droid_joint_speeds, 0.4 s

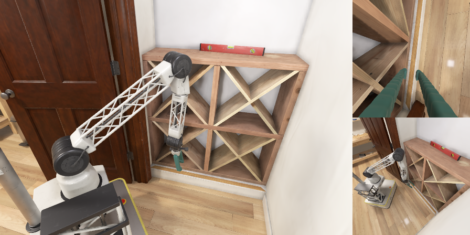R joints 87 57 131 -32 -29 -100, 206 -714 279, 28 -28 -92, -65 65 -39, 44. Torso joints 204. Camera -794 -103 1447, 74 -43 -51, -50 -87 0

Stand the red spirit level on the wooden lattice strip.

[-0.01, -0.29, 0.08, -0.10, 0.19, 0.12, 0.77, -0.001]
